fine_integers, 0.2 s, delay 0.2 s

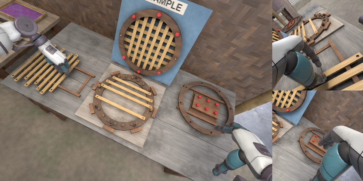R 554 -359 277, 0 0 -100, 100 0 0, 119, tips 21 -14 152, 30 130 154, 6 130 155. L 694 409 54, 0 -8 -100, 4 100 -8, 5, tips 29 -40 154, 30 -81 155, 7 -50 80. Base. Camera 386 -57 729, 48 7 -87, 37 -92 13
55372,-35935,27679,-22217,-22211,-7,11900,2132,-1359,15191,2993,12959,15360,576,13027,15451,69350,40943,5356,627,31332,-1275,482,2858,-4031,15373,2985,-8085,15495,729,-5022,8049,0,0,0

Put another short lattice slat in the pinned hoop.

55380,-35941,27683,-22216,-22206,-17,11900,2125,-1353,15192,2996,12954,15362,572,13023,15453,69538,40253,3836,617,31337,-1267,474,2901,-4007,15378,2985,-8089,15493,730,-5031,8051,0,-6,-1
